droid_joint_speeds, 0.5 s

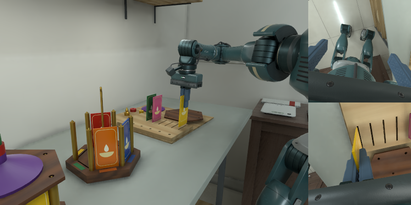R joints 101 111 -96 137 -91 96 3, 240 -420 117, 1 -3 -100, 39 -92 4, 2. L joints 154 11 -113 77 -29 101 -121, 352 26 451, 0 0 -100, 0 -100 0, 110. Torso joints 378. Base. Camera 750 254 345, -47 -84 -26, -87 49 1

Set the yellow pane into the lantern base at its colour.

[0.05, -0.03, 0.18, -0.03, 0.15, 0.17, 0.01, 1.00, 0.00, 0.00, 0.00, 0.00, 0.00, 0.00, 0.00, 0.00, 0.000, 0.000, 0.000, 0.000]
